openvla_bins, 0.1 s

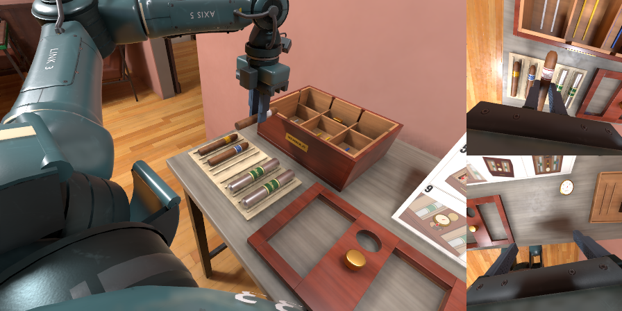R 389 186 44, 1 74 68, 71 47 -53, 110. L 58 -96 507, 0 75 67, 60 53 -60, 19. Base. Head 45 42. Camera 401, 0 -74 -67

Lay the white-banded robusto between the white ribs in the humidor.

128 128 128 128 128 128 255 141 117 135 128 128 128 38 128 128 128 128 128
